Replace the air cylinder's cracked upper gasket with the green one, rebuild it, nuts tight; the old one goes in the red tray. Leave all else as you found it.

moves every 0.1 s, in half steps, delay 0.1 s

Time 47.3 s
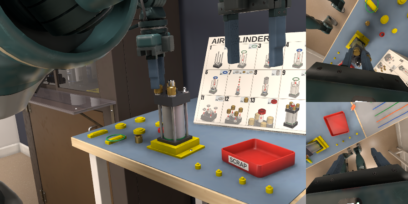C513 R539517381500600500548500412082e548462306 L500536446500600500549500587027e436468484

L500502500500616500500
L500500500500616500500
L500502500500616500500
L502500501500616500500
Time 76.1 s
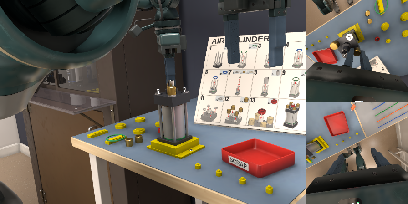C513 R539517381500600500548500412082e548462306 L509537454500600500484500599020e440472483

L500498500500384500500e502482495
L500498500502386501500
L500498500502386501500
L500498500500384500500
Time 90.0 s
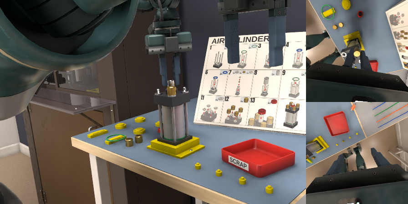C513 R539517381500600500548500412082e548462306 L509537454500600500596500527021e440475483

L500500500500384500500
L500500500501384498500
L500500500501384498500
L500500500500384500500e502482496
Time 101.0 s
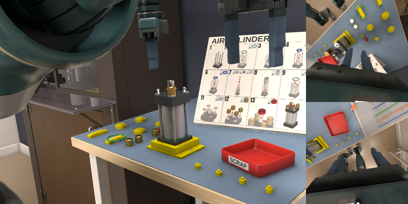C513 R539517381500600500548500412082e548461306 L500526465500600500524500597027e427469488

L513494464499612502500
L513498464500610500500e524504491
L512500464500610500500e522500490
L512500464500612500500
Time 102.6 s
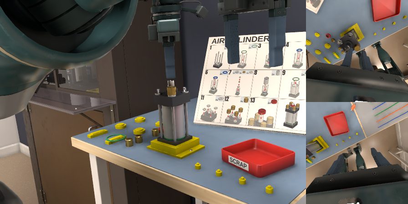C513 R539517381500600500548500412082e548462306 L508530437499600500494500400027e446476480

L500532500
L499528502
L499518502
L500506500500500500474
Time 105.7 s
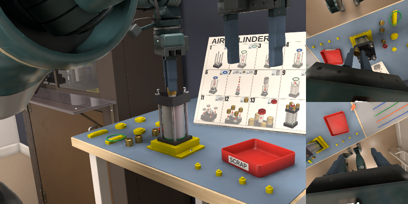C513 R539517381500600500548500412082e548462306 L508537437500600500481500598020e446475479

L502498501501390498500
L502498501500390500500
L502498501500392500500
L502498501502390501500e502482495
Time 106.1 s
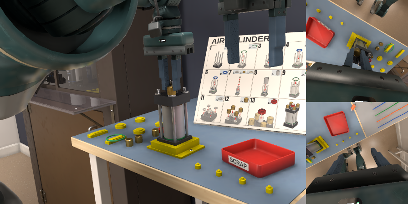C513 R539517381500600500548500412082e548462306 L508537437500600499412500548020e446473479

L502498501502390501500
L502498501500390500500
L502498501501392498500
L500498500501398498510
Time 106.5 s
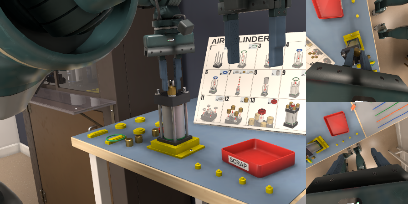C513 R539517381500600500548500412082e548462306 L508537437500600500404500472020e446471479

L500498500500434500506
L500500500500474500500
hold
L500500500500508500500
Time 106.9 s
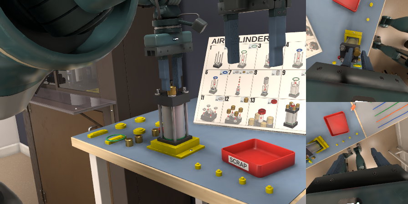C513 R539517381500600500548500412082e548462306 L508536437500600500422500438026e446469478

L498500499500546500500
L499500502500588500500
L499502502499612502500
L500502500499616502500
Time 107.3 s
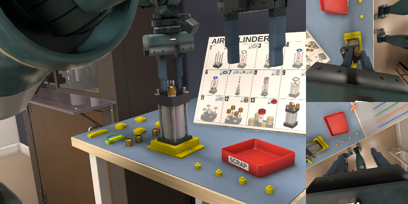C513 R539517381500600500548500412082e548462306 L508536438500600500403500474026e446470479

L501500498500616500500
L500500500500616500500
L500500500500616500500e499504502
L500502500500616500500
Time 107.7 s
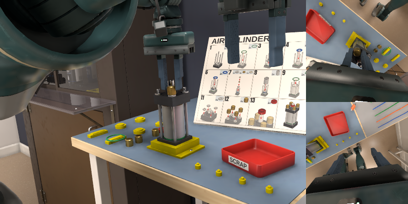C513 R539517381500600500548500412082e548462306 L508536437500600500416500554026e446473479

L500500500500616500500
L500500500500616500500
L500500500500616500500
L500502500500616500500
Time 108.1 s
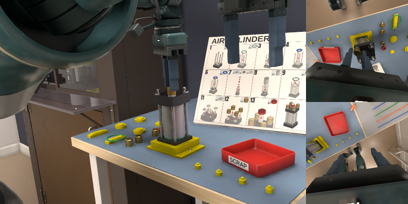C513 R539517381500600500548500412082e548461306 L508536437500600500483500599026e446475479

L500502500500616500500
L500500500500616500500
L500500500500616500500
L500500500499616502500
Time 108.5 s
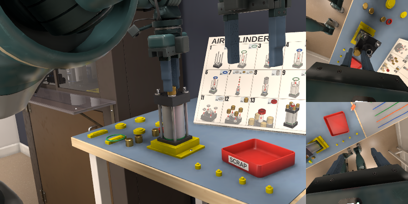C513 R539517381500600500548500412082e548461306 L508537437500600500561500579026e446477480

L500500500499616502500
L500500500500616500500
L500502500500616500500
L500500500500616500500e500500500
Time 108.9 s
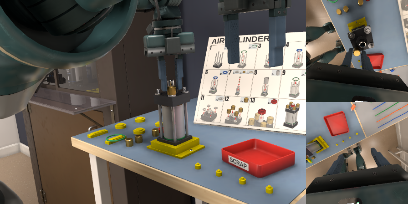C513 R539517381500600500548500412082e548461306 L508537437500600500600500508026e446479480

L500500500500616500500
L500500500500616500500
L500502500499616502500
L500500500499616502500
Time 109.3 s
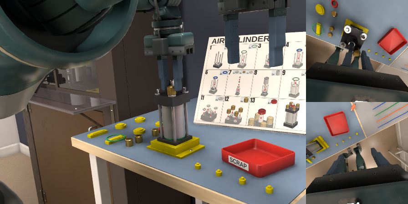C513 R539517381500600500548500412082e548461306 L508537437500600500573500432026e446479480

L501500498500616500500
L500500500500616500500
L500502500500614500500
L500500500500608500500
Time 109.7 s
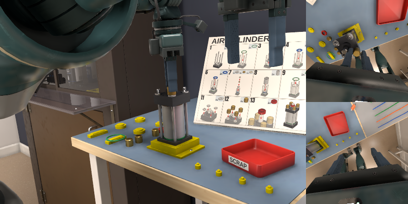C513 R539517381500600500548500412082e548461306 L508537437500600500500500400026e446481480

L500500500502570501500
L500500500502528501500
hold
L500500500500500500474
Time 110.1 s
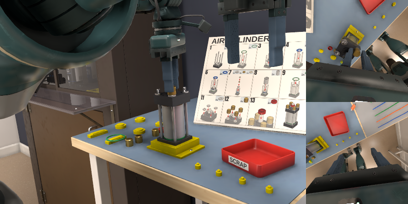C513 R539517381500600500548500412082e548461306 L508537437500600500459500409026e446481480

hold
hold
hold
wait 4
L500500500500454500504
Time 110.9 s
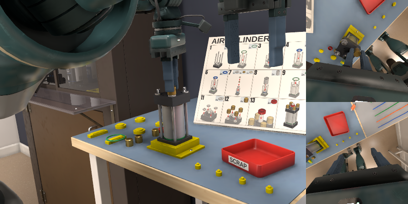C513 R539517381500600500548500412082e548461306 L509537437500600500459500409020e446481480

L500500500500408500500e497492501
L500500500500386500500
L500500500501384498500
L500500500501384498500
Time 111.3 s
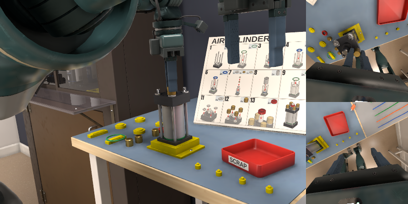C513 R539517381500600500548500412082e548462306 L509537437499600500520500402021e446480480

L499500497501384498500
L499500497498384499500
L501500498498384499500
L501500498500384500500e501486498
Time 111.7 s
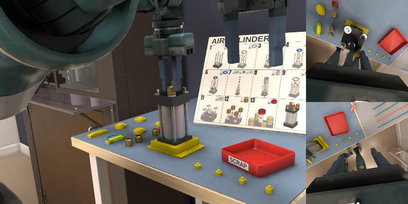C513 R539517381500600500548500412082e548462306 L508537438500600500586500448021e446480480

L501498498501384498500
L501498498501384498500
L501498498499384497500
L501498498499384497500
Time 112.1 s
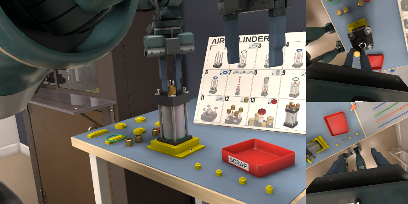C513 R539517381500600500548500412082e548462306 L508537438499600500596501528021e446478480

L501498498501384498500
L503498497501384498500
L503498497501384498500
L503498499501384498500
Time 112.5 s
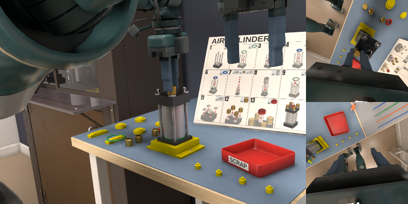C513 R539517381500600500548500412082e548462306 L508537437500600500544500590021e446477480

L502498501501384498500e498486499
L502498501501384498500
L502498501501384498500
L502498501501384498500
